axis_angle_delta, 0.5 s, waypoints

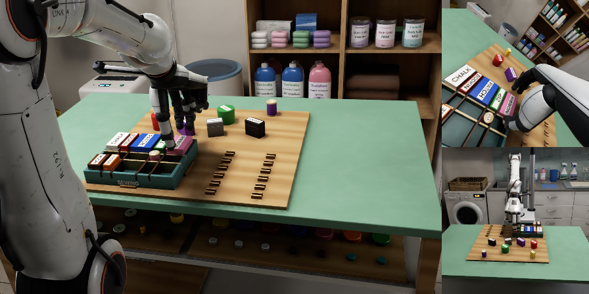R 575 35 85, 1 -1 -100, 100 -1 1, 76, tips 22 17 177, 34 115 178, 9 115 178, -14 58 89, -31 55 81. Base. Camera -332 -343 559, 84 26 -47, 25 -97 -8

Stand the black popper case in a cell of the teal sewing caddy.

position: 6.6 -7.3 0.6; rotation: 0.01 0.01 -1.00 13.8; gripper: 4.5; thumb: 0.0 1.6 0.0; index: 0.0 -1.5 0.0; middle: 0.0 -1.6 0.0; ring: 0.0 -0.1 0.5; little: 0.1 0.0 0.4
base: 0.0 0.0 0.0
